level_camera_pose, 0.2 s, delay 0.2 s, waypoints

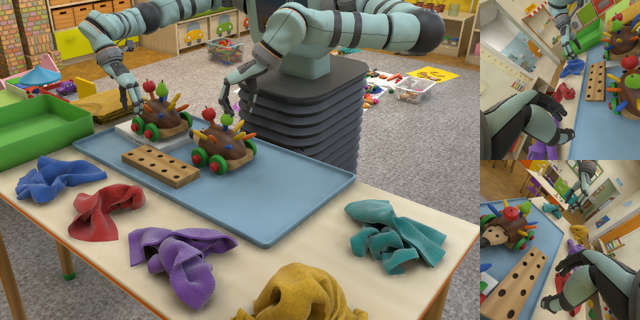R -270 443 1089, 1 100 0, 62 0 -78, 47, tips 12 9 105, 20 69 106, 6 69 106. L -5 392 953, -1 100 0, 99 1 16, 23, tips 13 -21 105, 20 -57 106, 6 -57 106. Base. Camera 609, 0 47 88, 100 1 0
R432611522501600500562500422047t500500500i500500500m500500500 L499598488499600500599501516023t500500500i500500500m500500500 B500500500

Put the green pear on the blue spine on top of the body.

done
